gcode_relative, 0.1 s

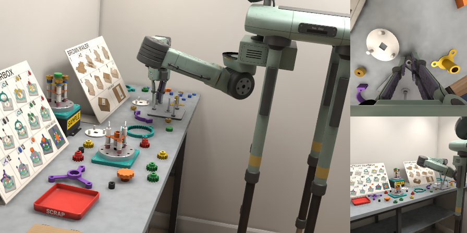R 571 -166 28, 0 0 -100, -70 -71 0, 13. Base. Camera 110 1742 600, 18 -93 -31, -97 -22 10

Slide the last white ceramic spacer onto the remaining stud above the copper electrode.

G91 G1 X0.0 Y0.0 Z0.0 A0.0 B0.0 C0.0 S9.3
